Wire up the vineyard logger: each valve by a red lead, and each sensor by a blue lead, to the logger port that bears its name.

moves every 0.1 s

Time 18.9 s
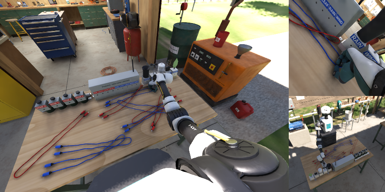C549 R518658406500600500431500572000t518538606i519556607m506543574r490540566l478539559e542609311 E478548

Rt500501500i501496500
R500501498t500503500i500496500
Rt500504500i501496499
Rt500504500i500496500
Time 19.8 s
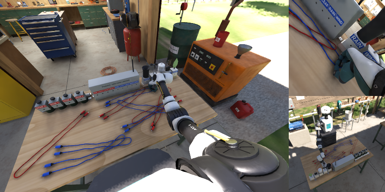C549 R518658406500600500431500572000t518539607i519552608m507543571r490540563l479539557e542609310 E478548

R500489498m500500497r500500497l500500498
R500487498m500500497l500500498
R499489499m500500497r500500497l500500498
Rm500500497l500501498
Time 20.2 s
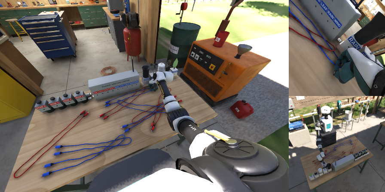C549 R518654406500600500431500572000t518539607i519552608m507544568r490540560l479540555e543609310 E478548

Rr500501498
R500498498m500501498l500501499
Rl500501499
Rr499501499
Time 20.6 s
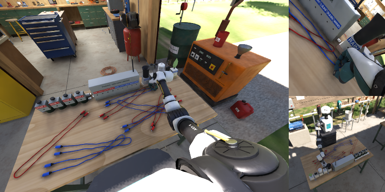C549 R518654406500600500431500572000t518539607i519552608m507544565r490541558l478541553e543609310 E478548

hold
Rr499501499
R504495501501500499500t501507496i501493496r500501499
R513490503502501498500t501508496m500500499l500500499
R525482507504502497500r500501499
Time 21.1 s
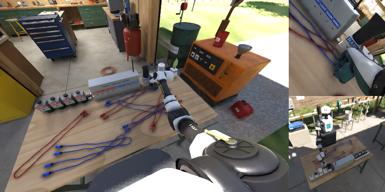C549 R520653406501600501431500573000t518539607i519552608m507545564r490542557l478541552e544609311 E478548

R534474509505502495500i502492496m500500498r500501499
R539467510505502494500t501508495
R539461509506502494500
R538458508506502494500
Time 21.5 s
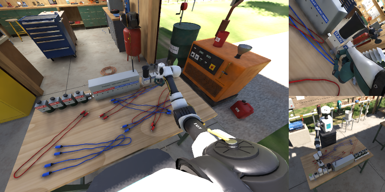C549 R534642411508599507433500574000t520539607i524551609m507545563r490543556l478541552e552606312 E478548

R536455507506502495500i496494496r500500499l500501499
R533453507506502495500
R532451506507502495500i497493495
R529449505508502495500
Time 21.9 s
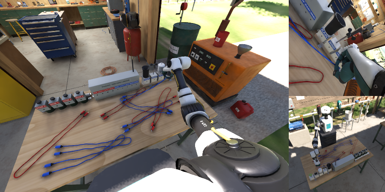C549 R548625414515598516435498576000t517539607i519552609m507545563r490543556l478542551e560602314 E478548

R528448504508502495500m500501500
R525447502508502495500
R524447501508502495500
R522445500509502495500
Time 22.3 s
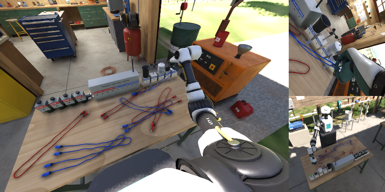C549 R558605416521594525437493577000t517539607i519552609m507545562r490543556l478542551e567596316 E478548

R520445500510502495500
R518445499510502496500
R517444499511502496500
R515443499511502497500
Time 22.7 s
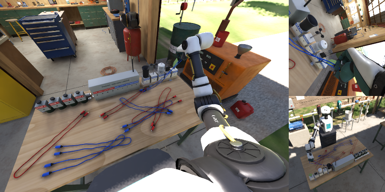C549 R566585417527589537438486578000t517539607i519552609m507545562r490543556l478542551e572590318 E478548

R513442500512502499500
R510442501512502500500
R509442502512502501500
R507441501512502502500
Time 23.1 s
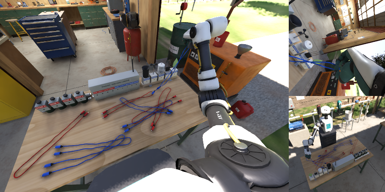C549 R571563419529582550440475576000t517539607i519552609m507545562r490543556l478542551e574583321 E478548

R506441500512502503500
R504444499512501504500
R503446499512501504500
R501453499511501504500
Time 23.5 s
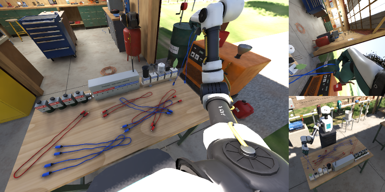C549 R573542420526575561443460572000t517539607i519552609m507545562r490543556l478542551e574575324 E478548

R500461499509501503500
R499474499506500502500
R499486498503500501500
hold
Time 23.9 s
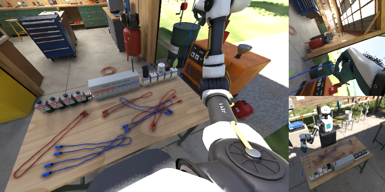C549 R573531420524570567445452569000t517539607i519552609m507545562r490543556l478542551e572571326 E478548

hold
hold
hold
hold
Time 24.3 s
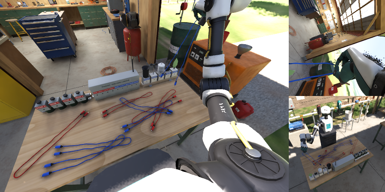C549 R573531420524570567445452569000t517539607i519552609m507545562r490543556l478542551e572572326 E478548

R499498497
hold
hold
hold
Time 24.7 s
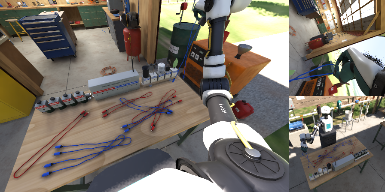C549 R573531420524570567445452569000t517539607i519552609m507545562r490543556l478542551e573572326 E478548

hold
hold
hold
hold
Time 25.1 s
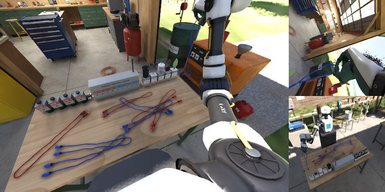C549 R573531420524570567445452569000t517539607i519552609m507545562r490543556l478542551e573572326 E478548

hold
hold
hold
hold
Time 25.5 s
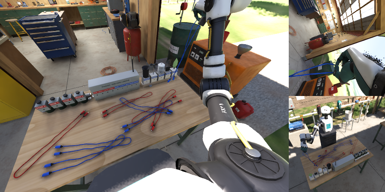C549 R573531420524570567445452569000t517539607i519552609m507545562r490543556l478542551e573572326 E478548

hold
hold
hold
hold
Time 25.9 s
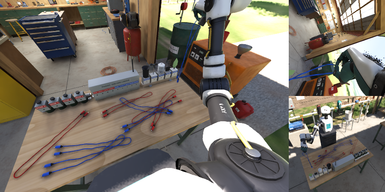C549 R573531420524570567445452569000t517539607i519552609m507545562r490543556l478542551e573572326 E478548

hold
hold
hold
hold
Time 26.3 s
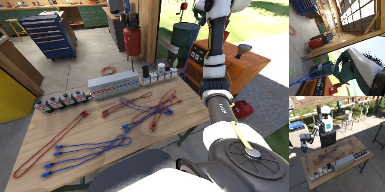C549 R573531420524570567445452569000t517539607i519552609m507545562r490543556l478542551e573572326 E478548

hold
hold
hold
hold
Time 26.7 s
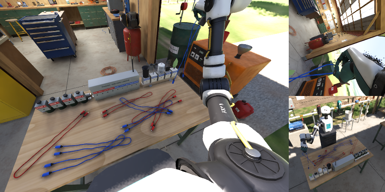C549 R573531420524570567445452569000t517539607i519552609m507545562r490543556l478542551e573572326 E478548

hold
hold
hold
hold
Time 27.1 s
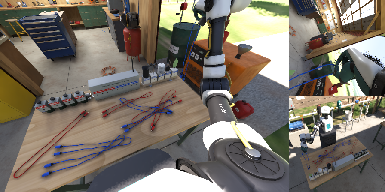C549 R573531420524570567445452569000t517539607i519552609m507545562r490543556l478542551e573572326 E478548

hold
hold
hold
hold
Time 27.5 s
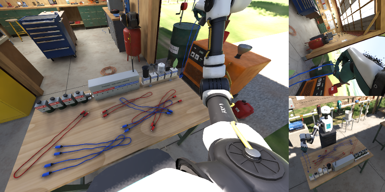C549 R573531420524570567445452569000t517539607i519552609m507545562r490543556l478542551e573572326 E478548

hold
hold
hold
hold
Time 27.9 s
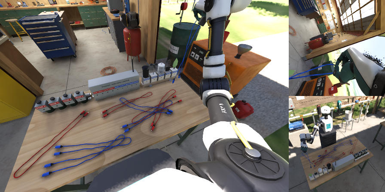C549 R573531420524570567445452569000t517539607i519552609m507545562r490543556l478542551e573572326 E478548

hold
hold
hold
hold
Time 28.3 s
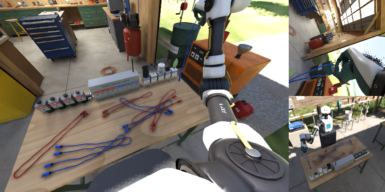C549 R573531420524570567445452569000t517539607i519552609m507545562r490543556l478542551e573572326 E478548

hold
hold
hold
hold
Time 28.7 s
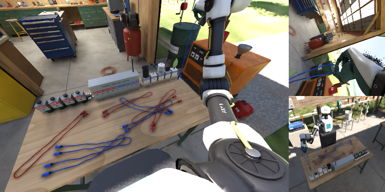C549 R573531420524570567445452569000t517539607i519552609m507545562r490543556l478542551e573572326 E478548

hold
hold
hold
hold
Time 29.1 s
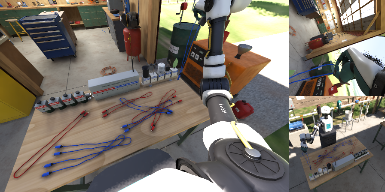C549 R573531420524570567445452569000t517539607i519552609m507545562r490543556l478542551e573572326 E478548

hold
hold
hold
hold
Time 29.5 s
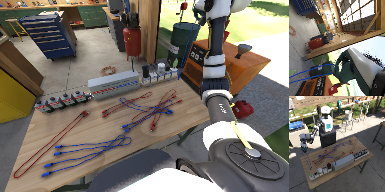C549 R573531420524570567445452569000t517539607i519552609m507545562r490543556l478542551e573572326 E478548

hold
hold
hold
hold
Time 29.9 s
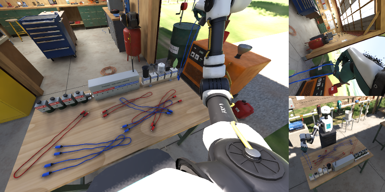C549 R573531420524570567445452569000t517539607i519552609m507545562r490543556l478542551e573572326 E478548

hold
hold
hold
hold
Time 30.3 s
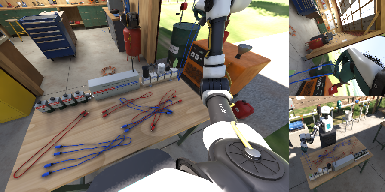C549 R573531420524570567445452569000t517539607i519552609m507545562r490543556l478542551e573572326 E478548

hold
hold
hold
hold
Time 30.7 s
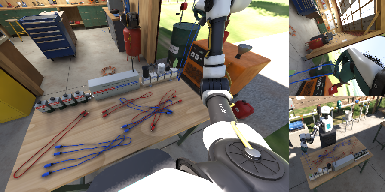C549 R573531420524570567445452569000t517539607i519552609m507545562r490543556l478542551e573572326 E478548

hold
hold
hold
hold
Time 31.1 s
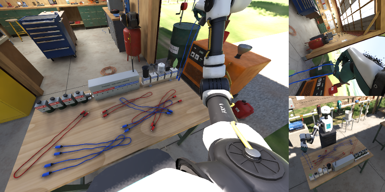C549 R573531420524570567445452569000t517539607i519552609m507545562r490543556l478542551e573572326 E478548

hold
hold
hold
hold
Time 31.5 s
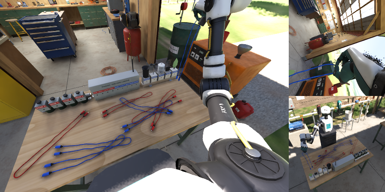C549 R573531420524570567445452569000t517539607i519552609m507545562r490543556l478542551e573572326 E478548

hold
R499499499
R498506501498499499500
R498515501496499498500
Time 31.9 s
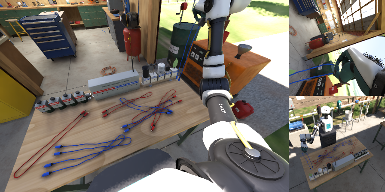C549 R573533420524571566445454569000t517539607i519552609m507545562r490543556l478542551e572572326 E478548

R505524493493500493500
R514529483491501487500
R522530474489502483500
R524531470488503482500
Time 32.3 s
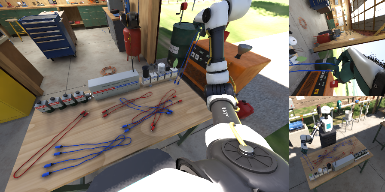C549 R579545414537573557440472575000t517539607i519552609m507545562r490543556l478542551e578576321 E478548

R524530469487504482500
R524531470486505482500
R524531470485507483500
R524531471485508483500
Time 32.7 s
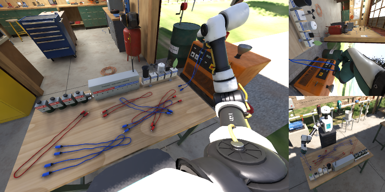C549 R590557403558571541442500582000t517539607i519552608m507545562r490543556l478542551e587579314 E478548

R524531471486509482500
R524532471488510481500
R523532470489511480500
R521531470491511478500
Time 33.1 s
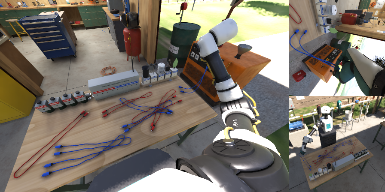C549 R600569391579558522457526586000t517539607i519552608m507545562r490543556l478542551e594583307 E478548

R518533470492511477500
R515536470494510476500
R512538469496508477500
R508538469497507478500
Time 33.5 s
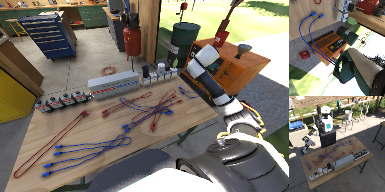C549 R607583379595532508478542588000t517539607i519552608m507545562r490543556l478542551e599590296 E478548

R505539467498505480500
R501541466498504482500
R497542465500502486500
R493543465501501491500
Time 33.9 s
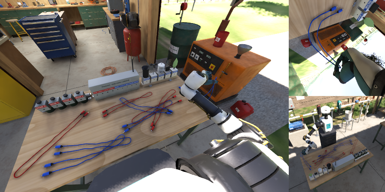C549 R608598366599510504492546588000t517539607i519552608m507545562r490543556l478542551e601599283 E478548

R488542465502500497500
R484542467503500503500
R480542470504500508500
R478541473505501512500
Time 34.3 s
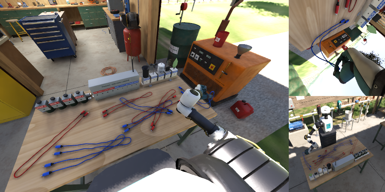C549 R602615354599514505489542590000t517539607i519552608m507545562r490543556l478542551e599607269 E478548

R476540475505502516500
R475539477504503518500
R474539479503504520500
R474538480503505520500
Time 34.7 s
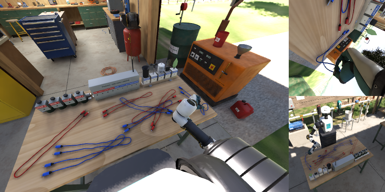C549 R593631345593537502484534593000t517539607i519552608m507545562r490543556l478542551e592615258 E478548

R473538480502505520500
R472537480500505520500
R471534479499505519500
R471530479499505518500
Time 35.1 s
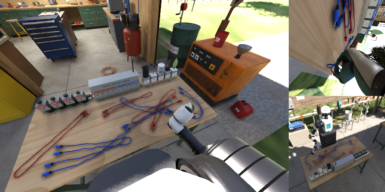C549 R582646337580560496482529594000t517539607i519552608m507545562r490543556l478542551e584621249 E478548

R475523482499504515500
R480518485499503512500
R488510492499502507500t501504497i501498497m500500502r500499502l501499502
Rt500497499i499506499m500498506r500498507l501499503
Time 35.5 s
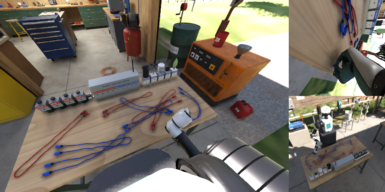C549 R576653332571570493482528594000t517539607i519552608m507545564r490542557l478542552e579624243 E478548

R498499500t500491499i498512499m500496509r500498506l501497507
Rt500489501i498512500m500498508l500498504
Rt500492501m500499504r500500502l500499502
Rt500497500m499502503r500500502l500500502
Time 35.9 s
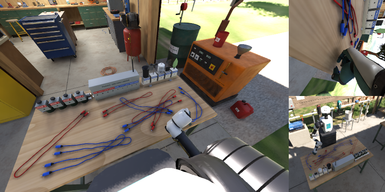C549 R576653332571570492482528594009t517529607i518565608m507542572r490541562l478539556e578624243 E478548

Rr500500502
R498497501r500500502
R496491501i500499500m500500501r500500502l501500502
R493483501
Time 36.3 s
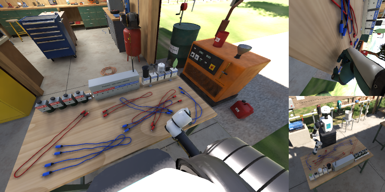C549 R575652332571570492482528594011t517529606i517566608m506544574r490541565l478539559e578624243 E478548

R488474501
R486470501
R489477502
hold
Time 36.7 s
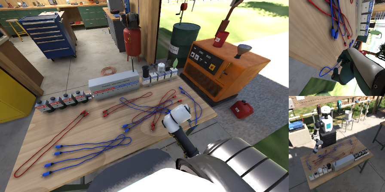C549 R571642332571570493482528594010t517529606i517565608m506543574r490541566l479539560e573627247 E478548

hold
hold
hold
hold
hold
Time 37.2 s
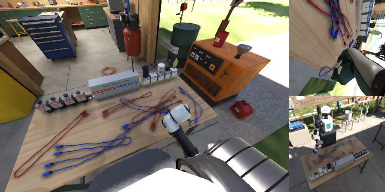C549 R571642332571570492482528594010t517529606i517565608m506543574r490541566l479539560e572627247 E478548

R498499501
R498499502
hold
hold
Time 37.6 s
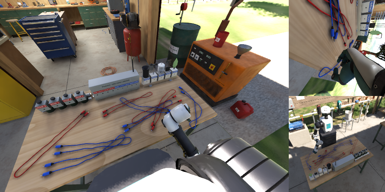C549 R571643333571570492482528594010t517529606i517565608m506543574r490541566l479539560e572627248 E478548

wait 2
Rt500498504i499503505
Rt501488513i498515514
Rt502473518i497530517
Rt499468514i499533510
Rt499472504
